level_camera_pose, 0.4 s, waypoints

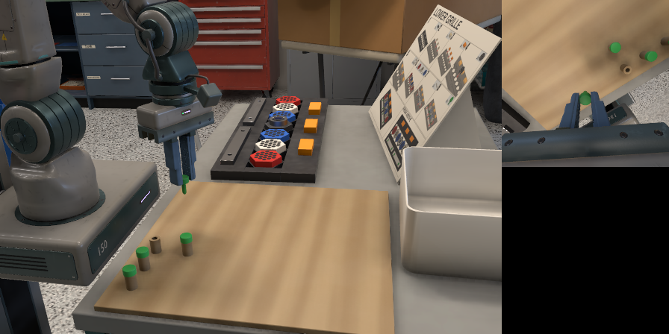R -124 346 762, 0 100 -1, -67 -1 -74, 16. Camera 1276, -2 41 91, 100 5 0
R469587440500600499433499426016

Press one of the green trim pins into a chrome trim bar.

R477587478500600500433500426000
